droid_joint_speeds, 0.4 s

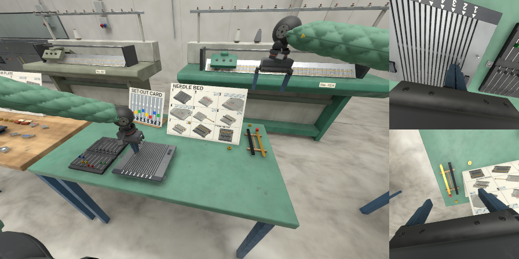R joints 108 41 -92 95 -76 99 -125, 803 -184 369, 0 0 -100, 0 100 0, 110. L joints -38 116 18 128 91 -58 51, 575 419 79, 4 1 -100, 0 100 1, 1. Torso joints 666. Base. Head 12 37. Camera 148 20 589, 78 16 -60, 20 -98 0

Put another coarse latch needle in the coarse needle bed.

[0.00, 0.00, 0.00, 0.00, 0.00, 0.00, 0.00, 0.00, -0.07, 0.04, 0.01, 0.00, -0.04, 0.06, 0.05, 1.00, 0.000, 0.000, 0.000, 0.000, 0.00, 0.00]
